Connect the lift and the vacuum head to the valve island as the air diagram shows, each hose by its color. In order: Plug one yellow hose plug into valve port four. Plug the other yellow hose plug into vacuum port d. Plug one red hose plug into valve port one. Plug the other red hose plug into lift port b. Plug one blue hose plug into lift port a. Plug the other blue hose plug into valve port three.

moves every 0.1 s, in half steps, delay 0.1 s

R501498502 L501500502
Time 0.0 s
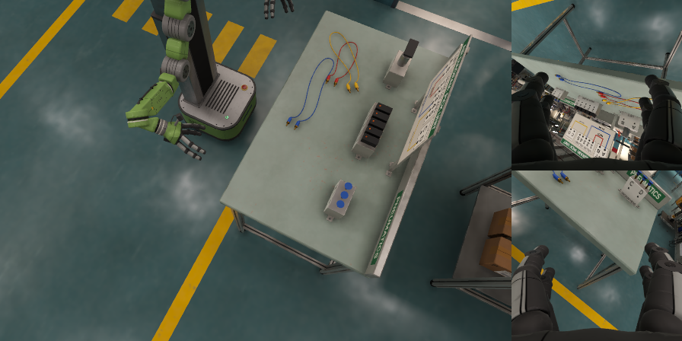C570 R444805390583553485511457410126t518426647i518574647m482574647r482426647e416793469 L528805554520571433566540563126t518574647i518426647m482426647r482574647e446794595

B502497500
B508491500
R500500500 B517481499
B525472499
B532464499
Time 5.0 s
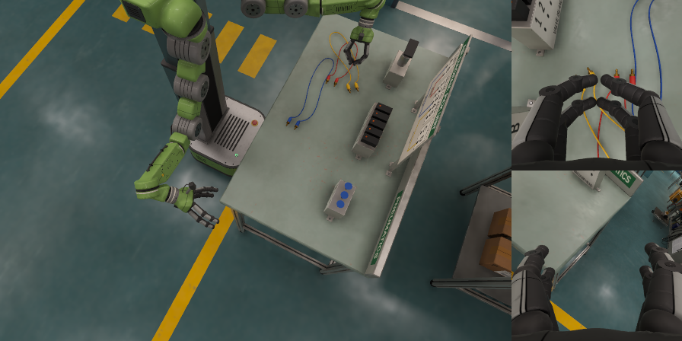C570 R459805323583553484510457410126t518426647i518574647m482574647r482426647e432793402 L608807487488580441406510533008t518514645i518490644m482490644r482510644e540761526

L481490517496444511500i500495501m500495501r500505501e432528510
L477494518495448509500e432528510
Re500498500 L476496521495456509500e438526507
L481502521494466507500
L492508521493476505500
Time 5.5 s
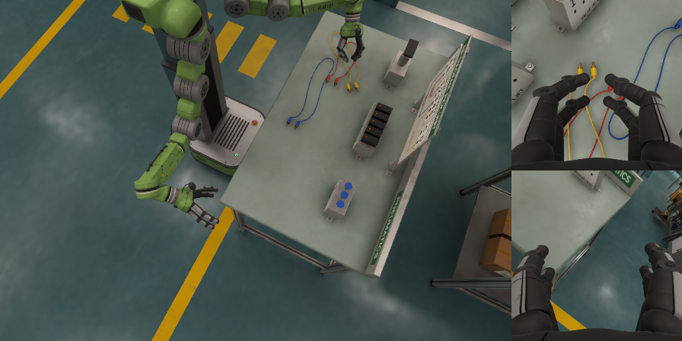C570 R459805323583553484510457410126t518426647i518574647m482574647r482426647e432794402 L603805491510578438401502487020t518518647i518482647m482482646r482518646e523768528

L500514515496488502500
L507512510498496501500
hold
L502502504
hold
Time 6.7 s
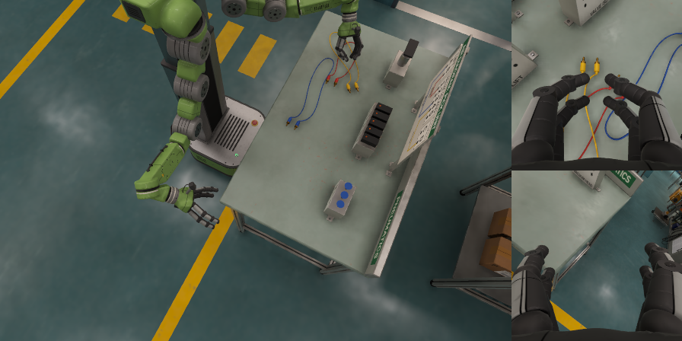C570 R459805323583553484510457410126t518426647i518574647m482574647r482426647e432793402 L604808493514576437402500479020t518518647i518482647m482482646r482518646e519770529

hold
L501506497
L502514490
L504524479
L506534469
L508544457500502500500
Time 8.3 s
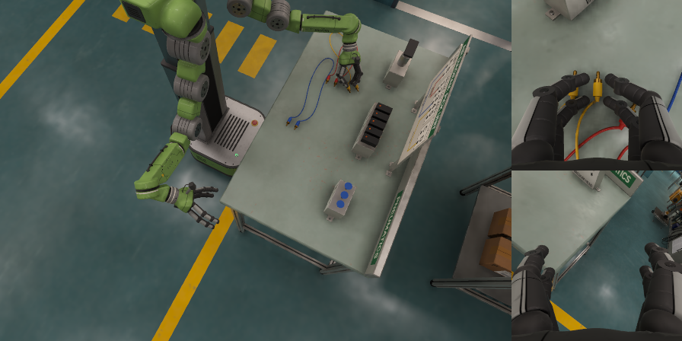C570 R459805323583553484510457410126t518426647i518574647m482574647r482426647e432793402 L608831474513576437402500480020t518518647i518482647m482482646r482518646e524778524

L498506501
hold
hold
Lt500497500i500503500m500502501r500498501
L499506503500502500500t500495500i500505500m500504500r500496500
Lt500495500m500504500
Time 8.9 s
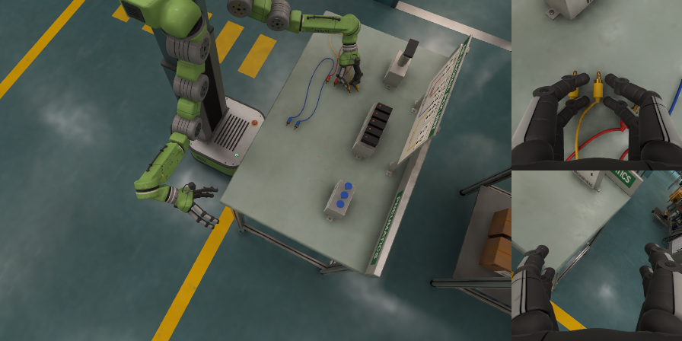C570 R459805323583553484510457410126t518426647i518574647m482574647r482426647e432793402 L608831474513576437402500480019t518518647i518483647m482482646r482518646e524778524

Lt500495500i500505500m500505500r500495500
Lt500495500i500505500m500505500
Lt500495500i500505500m500505500r500495500
Lt500495500i500505500m500505500r500495500
Lt500495500i500505500m500505500r500495500
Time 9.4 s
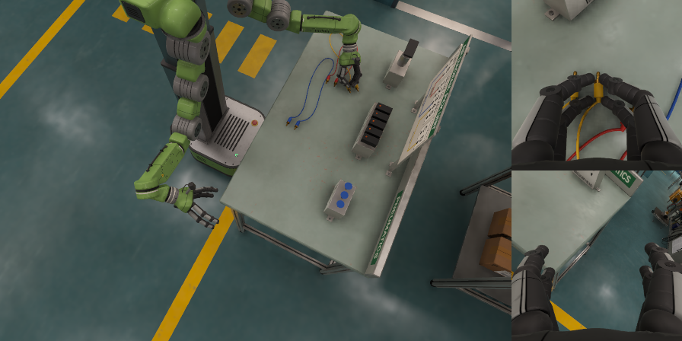C570 R459805323583553484510457410126t518426647i518574647m482574647r482426647e432793402 L608831474513576437402501481003t518509647i518490647m482488647r482514647e524778524

Lt500495500i500505500m500506500r500499500
Lt500494500i500506500m500506500
Lt500494499i500507499m500507499r500500499
L496508502m500507499
Lm500508499
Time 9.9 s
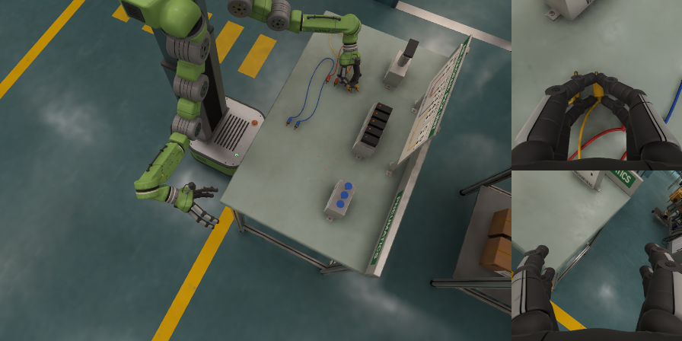C570 R459805323583553484510457410126t518426647i518574647m482574647r482426647e432793402 L609831474513576437402501481000t518505648i518492649m482492648r482515647e524778524

Lt500493497i500511496m500508497r500493498
Lt500481489i500528484m500524486r500475488
Lt500469479i500543467m500539470r500458474
Lt500461469i500552451m500546456r500450460
hold
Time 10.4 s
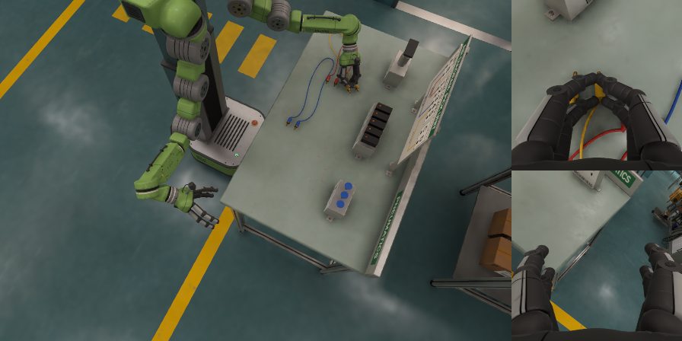C570 R459805323583553484510457410126t518426647i518574647m482574647r482426647e432793402 L608831474513576437402501481000t518503647i518494648m482496646r482514646e524778524

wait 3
L497502503
L496496506
L497484508r500450460
L498468512
L497456512
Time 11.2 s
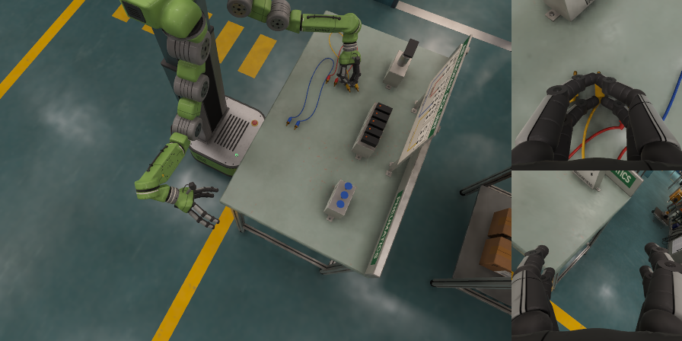C570 R459805323583553484510457410126t518426647i518574647m482574647r482426647e432793402 L608829475513576437402500481000t518502647i518494648m482496646r482514646e524778524

L495452513
L497462512
L499472509
L500486504
hold
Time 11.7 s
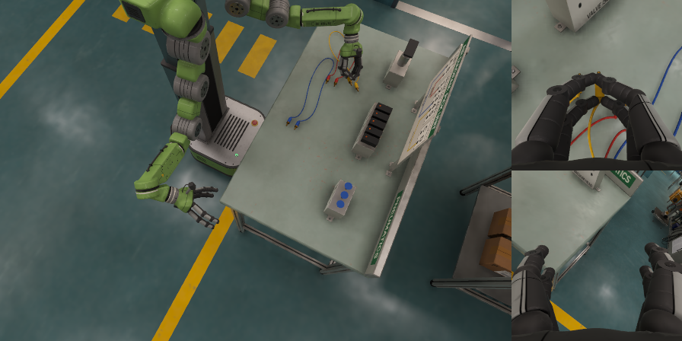C570 R459805323583553484510457410126t518426647i518574647m482574647r482426647e432793402 L608820477513576437402501481000t518502646i518494648m482496646r482514646e523774525

hold
hold
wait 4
L495492493500494500500
L489484481500490500500
L481478460500482500500
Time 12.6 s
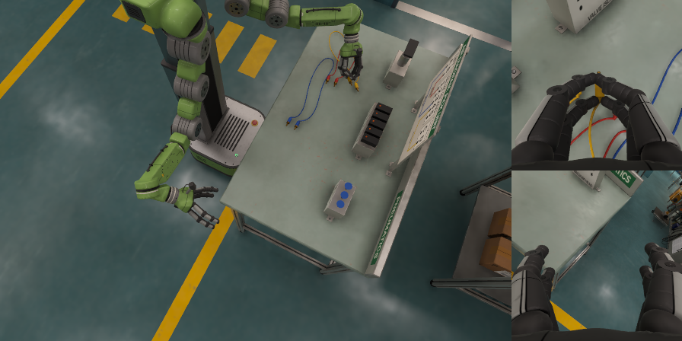C570 R459805323583553484510457410126t518426647i518574647m482574647r482426647e432793402 L607819476514577437402500478000t518502646i518494648m482496646r482514646e522774524

L472476440500472500500
L462480423500464500500
L457484410500460500500
L454494402500460500500
L455502402497460499500
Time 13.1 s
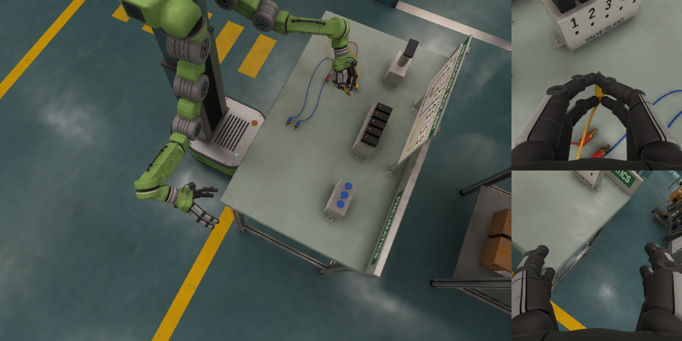C570 R459805323583553484510457410126t518426647i518574647m482574647r482426647e432793402 L599814456531577445413500451000t518502646i518494648m482496646r482514646e510775521

L461510399497460499500
L468514401497460499500
L478516403497460499500
L487518410499462498500
L497516427499470498500
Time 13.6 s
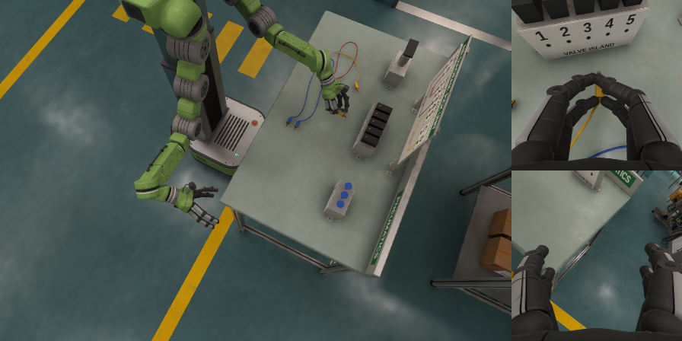C570 R459805323583553484510457410126t518426647i518574647m482574647r482426647e432793402 L591818430550576459436500423000t518502646i518494648m482496646r482514646e506776513

L505512446498478501500
L508508468498486501500
L507504486
L504502498
hold
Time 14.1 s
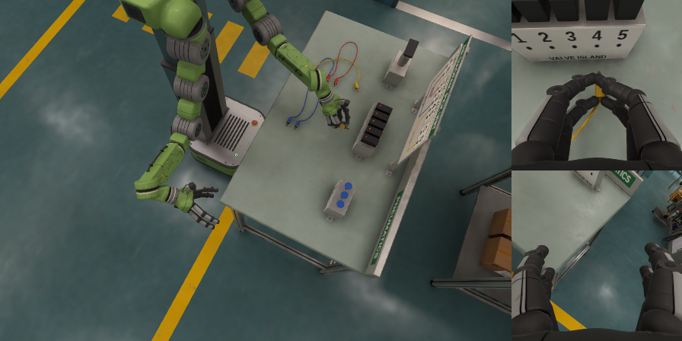C570 R459805323583553484510457410126t518426647i518574647m482574647r482426647e432793403 L593821419555576466448500415000t518502646i518494648m482496646r482514646e511774502

hold
hold
hold
hold
hold
L499498503
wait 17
L504498500
L509498496
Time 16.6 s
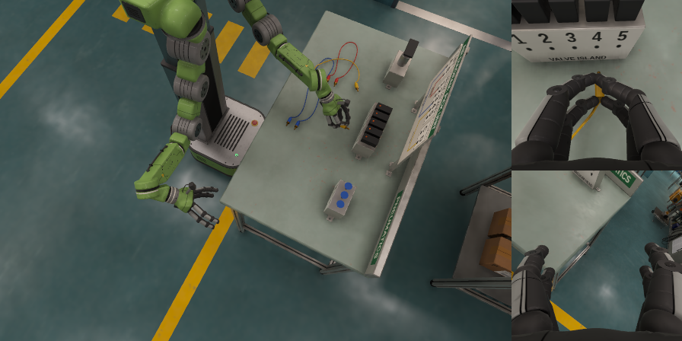C570 R459805323583553484510457410126t518426647i518574647m482574647r482426647e432793402 L593820419555576466448500415000t518502646i518494648m482496646r482514646e511774501

L517498493
L524500490
L529498487500498500500
L531498487
L531496487501500502500
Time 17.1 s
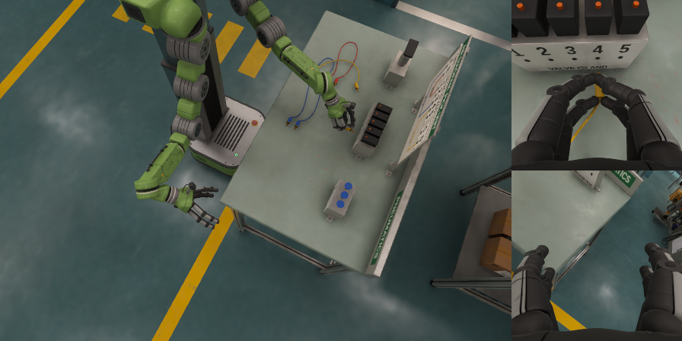C570 R459805323583553484510457410126t518426647i518574647m482574647r482426647e432793402 L599821415556576467448500414000t518502646i518494648m482496646r482514646e515773498

L526498489
L518498492500500500500
L514498496
L510496498
L506498499
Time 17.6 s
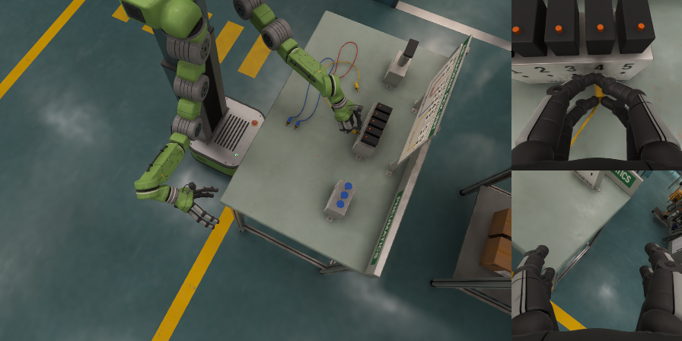C570 R459805323583553484510457410126t518426647i518574647m482574647r482426647e432793403 L605821413555577467448500414000t518502646i518494648m482496646r482514646e521770493

L506498499
hold
hold
hold
hold
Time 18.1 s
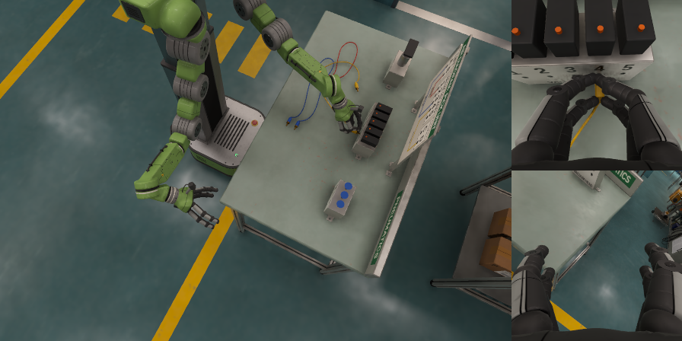C570 R459805323583553484510457410126t518426647i518574647m482574647r482426647e432793402 L605821412554577467448500414000t518502646i518494648m482496646r482514646e521770492

L504496500498498494500
L503496501493498490500
L501498502488496483500
L499498503486494478500
L497496503486494473500
L501492502486494473500
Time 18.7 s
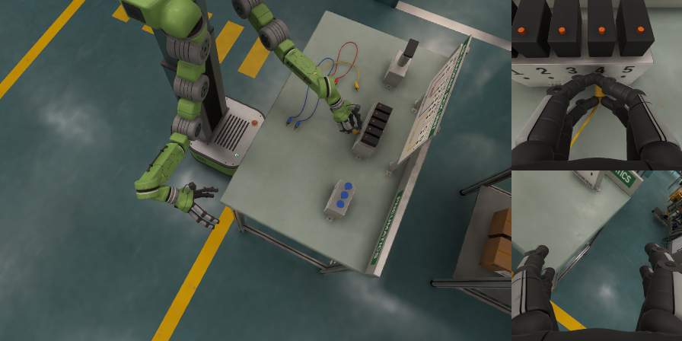C570 R459805323583553484510457410126t518426647i518574647m482574647r482426647e432793402 L605821412563569464451500413000t518502646i518494648m482496646r482514646e517774495

L506492499486494478500
L515490494488496483500
L522490491493498488500
L529486487
L530490489
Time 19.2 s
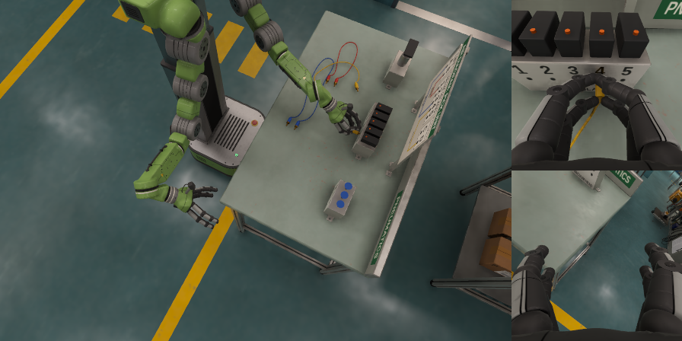C570 R458805323583553484510457410126t518426647i518574647m482574647r482426647e432793403 L605820412574555462453501411000t518502646i518494648m482496646r482514646e514779498

L528492490
hold
hold
L523494492
L519494494
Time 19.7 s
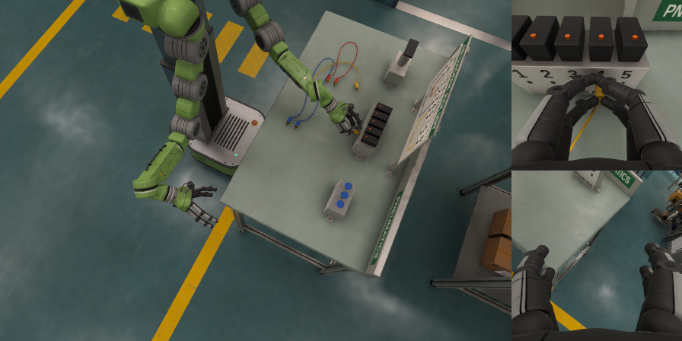C570 R458805324583553484510457410126t518426647i518574647m482574647r482426647e432793403 L606820412574555461453501412000t518502646i518494648m482496646r482514646e515779497

L512496497
L505496502
L500498504
L496498506
L496498506
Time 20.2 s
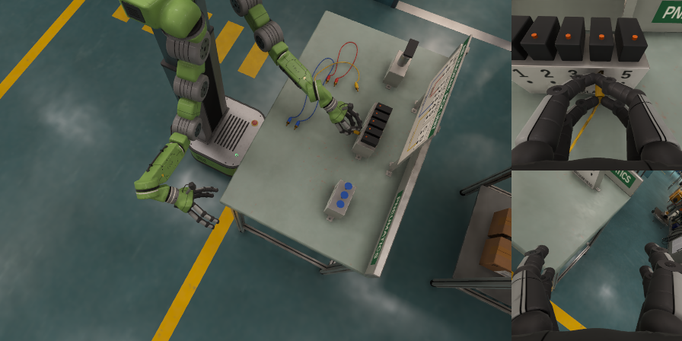C570 R459805323583553484510457410126t518426647i518574647m482574647r482426647e432793402 L606820412575554461453501412000t518502646i518494648m482496646r482514646e513780498

hold
hold
hold
hold
hold
hold
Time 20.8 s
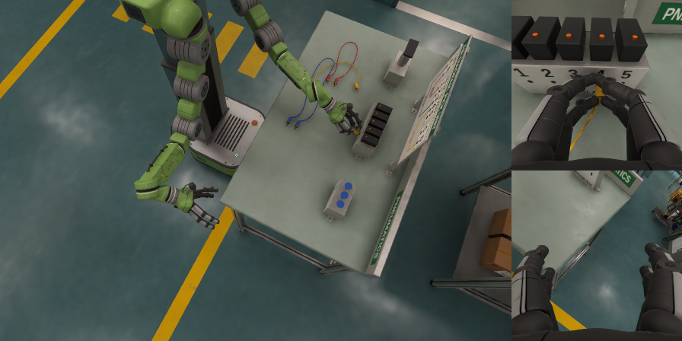C570 R459805323583553484510457410126t518426647i518574647m482574647r482426647e432793403 L606820412575553461454500411000t518502646i518494648m482496646r482514646e513780499

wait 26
Lt500465473i500550455m500544460r500452463
Lt500480486i500534475m500529478r500465479
Lt500503497i500505493m500501495r500490495
Lt500515500i500489498m500486500r500503500
Lt500514501i500488500m500484501r500505501
Lm500486501r500507501
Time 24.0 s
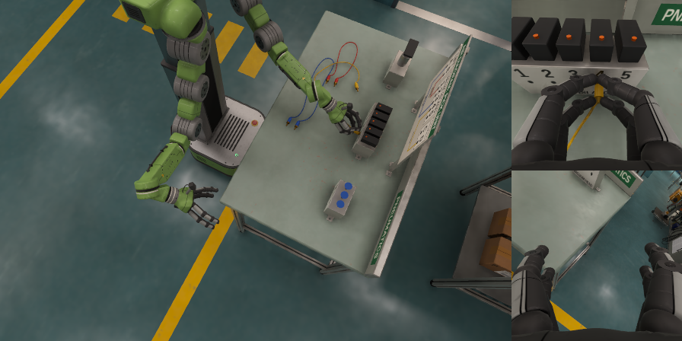C570 R459805323583553484510457410126t518426647i518574647m482574647r482426647e432793403 L606820412575553461454500411005t518511646i518491645m482489646r482514646e513780499

Lm500493501r500504501
Lt500501500m500499500r500501500
L499498503m500502500r500499500
L499494507501502502500
L496484517502508506500
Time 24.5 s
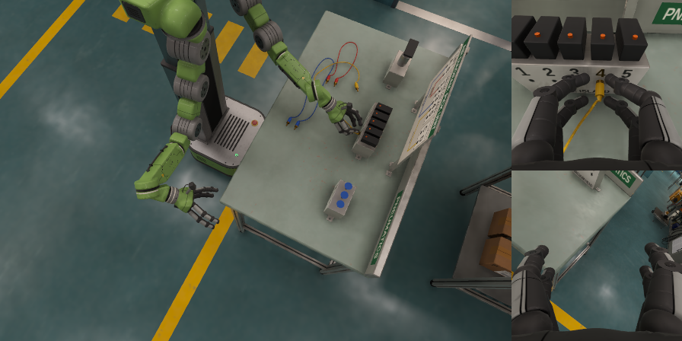C570 R459805323583553484510457410126t518426647i518574647m482574647r482426647e432793403 L605820412575553461454500411020t518518647i518483647m482481647r482519647e512780499

L496470530507516510500m500501500
L496458547511522515500
L498446566515530520500
L498440581516538522500
L502440595518542521500
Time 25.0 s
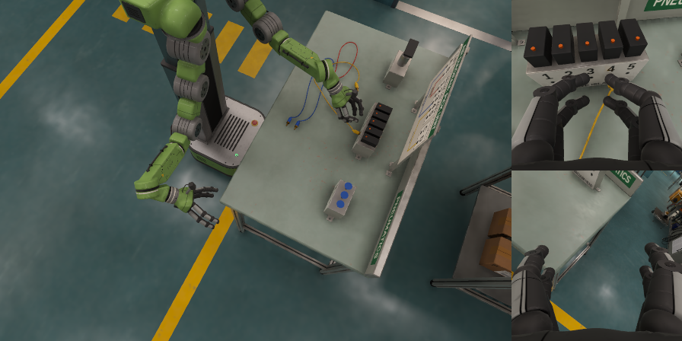C570 R459805323583553484510457410126t518426647i518574647m482574647r482426647e432793403 L604810424559566453438501422020t518518647i518483647m482482646r482518647e512776506

L506446606517544519500
L511454613514546513500
L515464616510546509500
L517474621504544505500e529484533
L521484624501542502500e533488536
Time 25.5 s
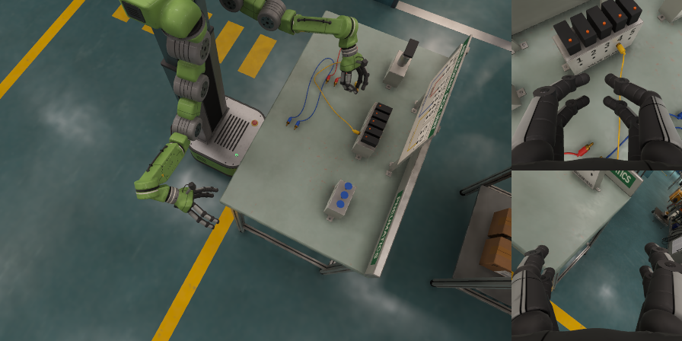C570 R459805323583553484510457410126t518426647i518574647m482574647r482426647e432793402 L605799451530577444412500453020t518518647i518482647m482482646r482518647e517768516

L523496623500538500500e538490534
L525508620498530501500
L525526613498520501500
L524540601500512500500
L522548582
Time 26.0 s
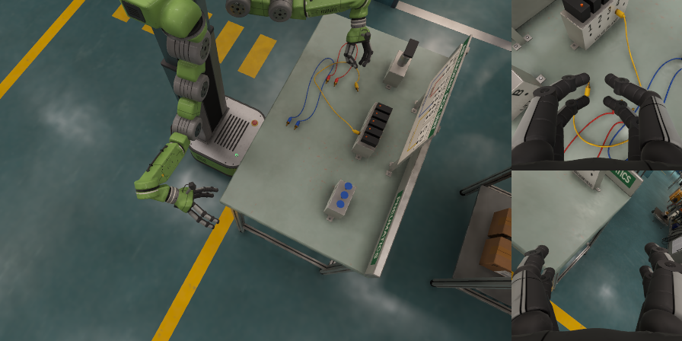C570 R459805323583553484510457410126t518426647i518574647m482574647r482426647e432793402 L611801481514576436402500478020t518518647i518482647m482482646r482518647e525766525

L517548560
L510540537
L504526520
L501512508
hold
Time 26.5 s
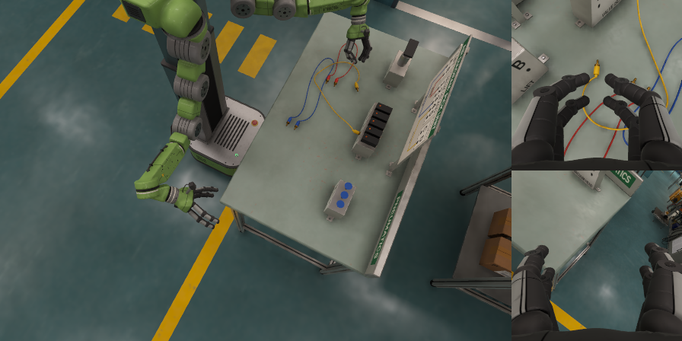C570 R459805323583553484510457410126t518426647i518574647m482574647r482426647e432793402 L614811493513576436402500480020t518518647i518482647m482482646r482518647e529768529

hold
L500504496500502500500
L502512490
L505520481500504500500
L505530472500504500500
L506536463500506500500
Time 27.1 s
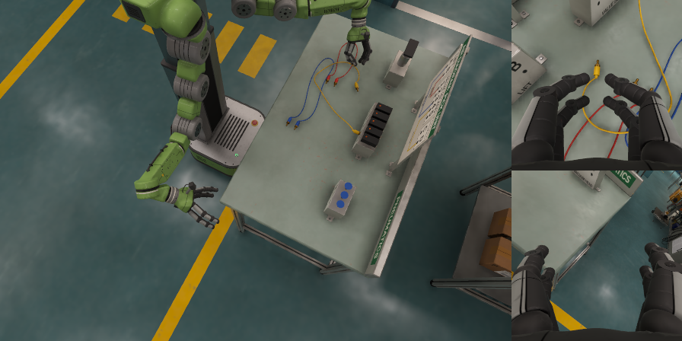C570 R459805323583553484510457410126t518426647i518574647m482574647r482426647e432793402 L615814490512576436402500481020t518518647i518482647m482482646r482518647e530769529

L507542460500506500500
L509542459500506500500
L508542464500506500500
L506538473
L503534481
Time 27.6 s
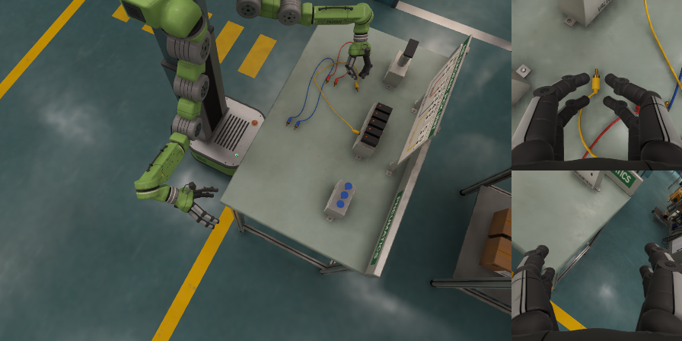C570 R459805323583553484510457410126t518426647i518574647m482574647r482426647e432793402 L617825480508576436401499487020t518518647i518482647m482482646r482518647e535771525

L502526488
L499518494499500498500
L498512496
L500506500
hold
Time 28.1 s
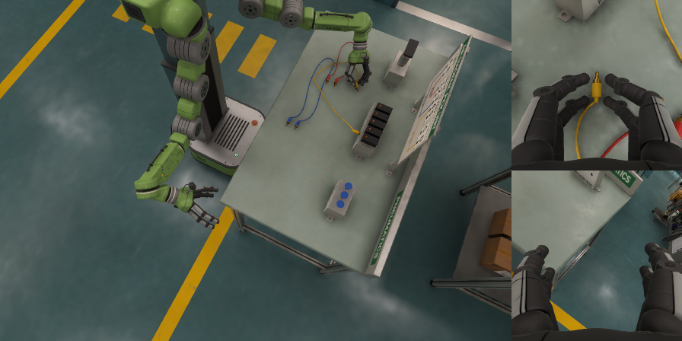C570 R459805323583553484510457410126t518426647i518574647m482574647r482426647e432793402 L618831476508576436401500488020t518518647i518482647m482482646r482518647e537773524

hold
Lt500497500i500503500m500502500r500497500
Lt500495500i500505500m500504500r500495500
Lt500495500i500505500m500505500
Lt500495500i500505500m500505500r500495500
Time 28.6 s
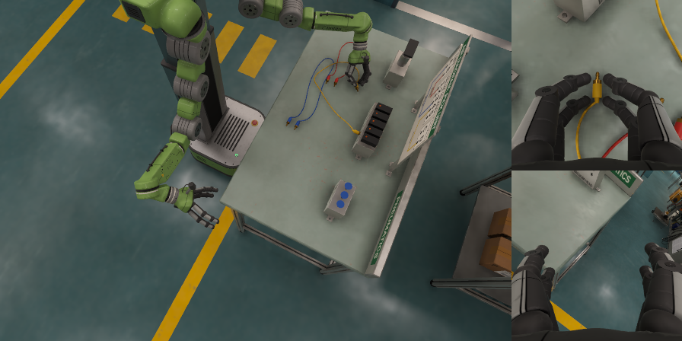C570 R459805323583553484510457410126t518426647i518574647m482574647r482426647e432793402 L618831476508576436401500488013t518515647i518485647m482484646r482516647e537773524

Lt500495500i500505500m500505500r500495500
Lt500495500i500505500m500505500r500495500
Lt500495500i500505500m500505500r500495500
Lt500495500i500506500m500505500r500499500
L498504501t500495500i500506500m500506500
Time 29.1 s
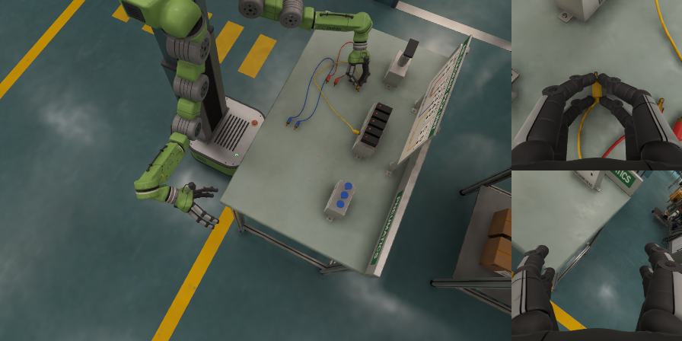C570 R459805323583553484510457410126t518426647i518574647m482574647r482426647e432793402 L618831476508576436401500488000t518507647i518492647m482489647r482512647e537773524

Lt500494499i500506499m500507499
Lt500497499i500504498m500503499r500496499
Lt500488494i500518491m500517492r500481493
Lt500476485i500536476m500534478r500464479
Lt500465474i500548458m500547461r500452462
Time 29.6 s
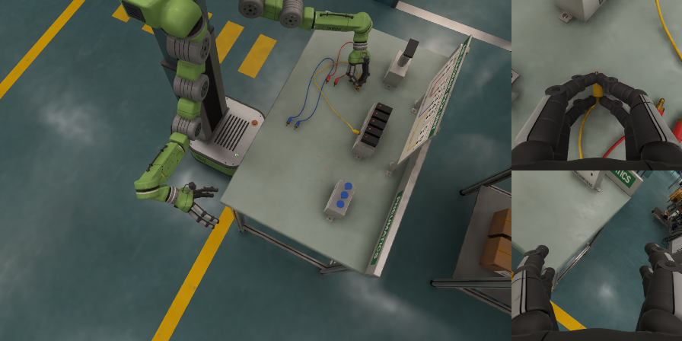C570 R459805323583553484510457410126t518426647i518574647m482574647r482426647e432793402 L618831476508576436401500488000t518505647i518494647m482493647r482511647e537773524

Lt500463471i500550454m500548456r500451458
Lt500464472
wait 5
L497500503
L497496503
L498486505
L499474507
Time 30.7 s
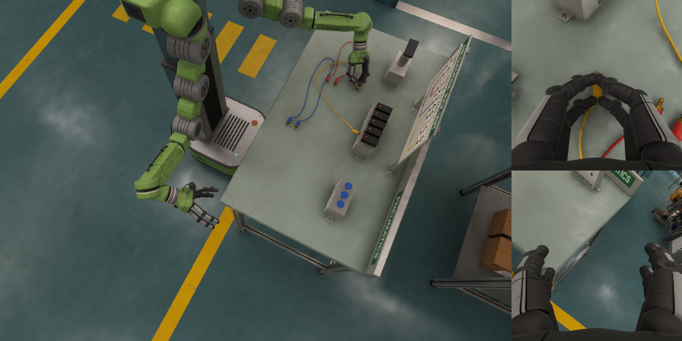C570 R459805323583553484510457410126t518426647i518574647m482574647r482426647e432793402 L618831476508576436401500488000t518503646i518494647m482493647r482510647e537773524

L498458510
L498448510
L498442512
L498448512
L499460509
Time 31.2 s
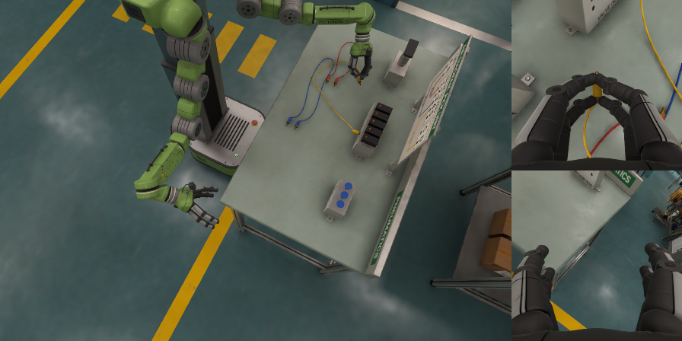C570 R459805323583553484510457410126t518426647i518574647m482574647r482426647e432793402 L617819478508576436401500488000t518503646i518494647m482493647r482510647e535770524

L499474507
L500486504
L499494503
hold
hold
B500499499
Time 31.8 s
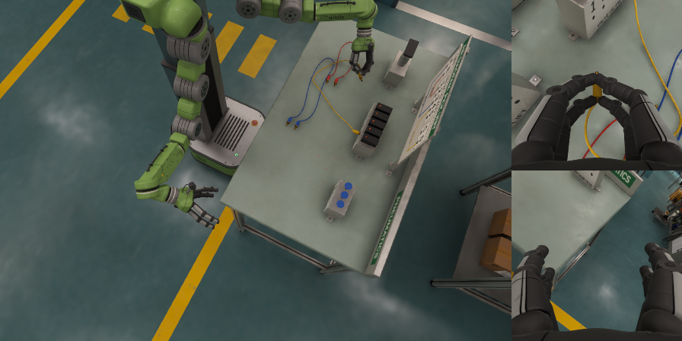C570 R459805323583553484510457410126t518426647i518574647m482574647r482426647e432793402 L617814479508576436401500488000t518503646i518494647m482493647r482510647e535767525

B500494496
B500485489
B499474481
B499464474
B498455469
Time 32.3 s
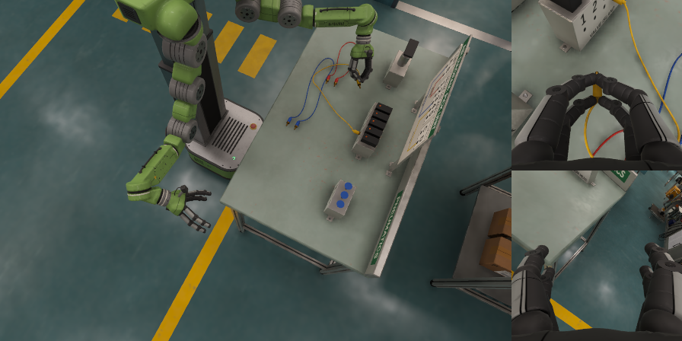C570 R449804317582554481507457410126t518426647i518574647m482574647r482426647e426793398 L614815467505576435400499492000t518503646i518494647m482493647r482510647e534767517

B498449464
B497444459
B497441457
B496440456
B496441457
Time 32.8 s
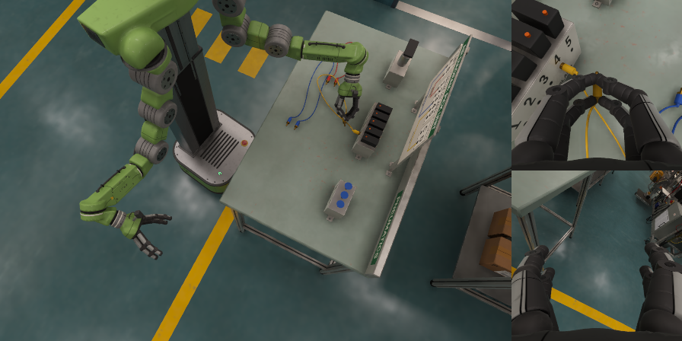C570 R408805294579553469494457410126t518426647i518574647m482574647r482426647e399793379 L592814418496576435400500506000t518503646i518494647m482493647r482510647e522767482

B497444459
B498448462
B498454466
B498461472
B499471479
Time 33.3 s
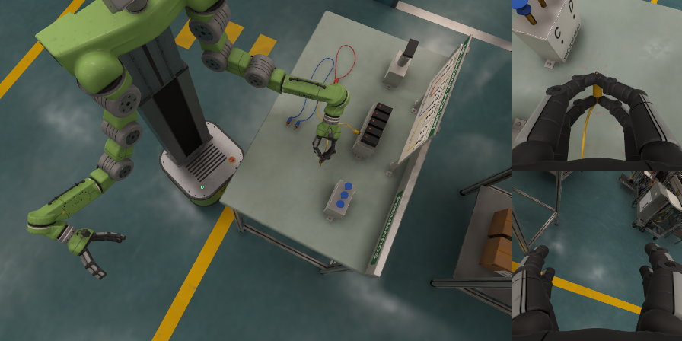C570 R365805278574553459481458411126t518426647i518574647m482574647r482426647e367793363 L565814375487576437402500520000t518503646i518494647m482493647r482510647e504767448

L503500507 B499481486
B500491493
hold
hold
hold
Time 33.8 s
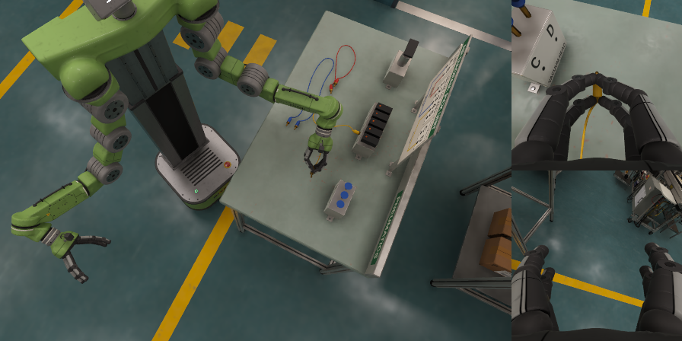C570 R354805276572553456478457412126t518426647i518574647m482574647r482426647e357793360 L558814366485576437403500523000t518503646i518494647m482493647r482510647e497767437

hold
hold
hold
hold
hold
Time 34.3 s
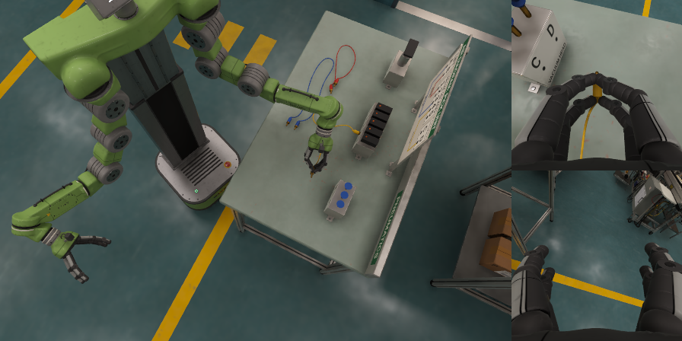C570 R354805276572553456478458412126t518426647i518574647m482574647r482426647e357793359 L557814365485576437403500523000t518503646i518494647m482493647r482510647e497767438

hold
L499500498500494500500
L496500491500488500500
L490504482500478500500
L487506475500466500500
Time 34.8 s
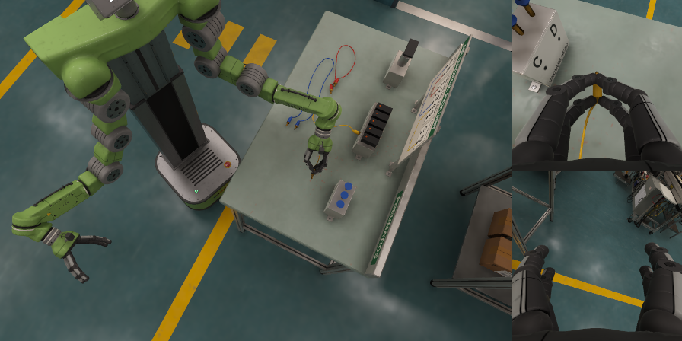C570 R355805276572553456478457412126t518426647i518574647m482574647r482426647e357793359 L558814364489576436402500517000t518503646i518494647m482493647r482510647e496768438

L485506470500456500500
L482506469500450500500
L482506469500446500500
L482504469500446500500
L481504467499446498500
